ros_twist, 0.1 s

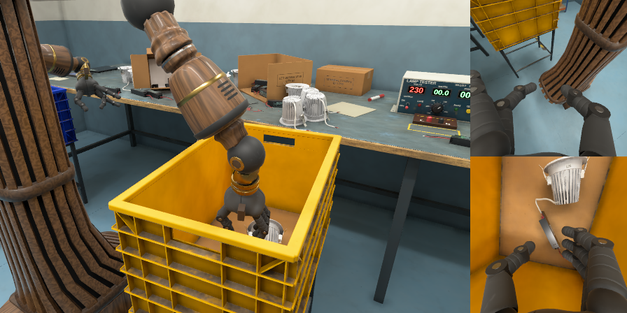R 37 -651 685, 19 13 -97, 37 -93 -5, 44, tips 0 -32 145, 23 30 147, 0 30 147, -23 30 147. L 272 179 821, -39 -70 -59, -86 50 -3, 40, tips 0 30 145, 23 -102 130, 0 -28 147, -23 -99 132. Camera -514 -956 1172, 78 47 -42, 51 -86 0

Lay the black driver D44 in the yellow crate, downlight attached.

right_twist: {linear: {x: 0.003, y: 0.000, z: 0.003}, angular: {x: 0.00, y: 0.00, z: 0.00}}
right_gripper: {position: 0.044}
right_thumb: {thumb_x: 0.000, thumb_y: 0.000, thumb_z: 0.000}
right_index: {index_x: 0.000, index_y: 0.000, index_z: 0.000}
right_middle: {middle_x: 0.000, middle_y: 0.000, middle_z: 0.000}
right_ring: {ring_x: 0.000, ring_y: 0.000, ring_z: 0.000}
left_twist: {linear: {x: 0.000, y: 0.000, z: 0.000}, angular: {x: 0.00, y: 0.00, z: 0.00}}
left_gripper: {position: 0.040}
left_thumb: {thumb_x: 0.000, thumb_y: 0.000, thumb_z: 0.000}
left_index: {index_x: 0.000, index_y: 0.000, index_z: 0.000}
left_middle: {middle_x: 0.000, middle_y: 0.000, middle_z: 0.000}
left_ring: {ring_x: 0.000, ring_y: 0.000, ring_z: 0.000}
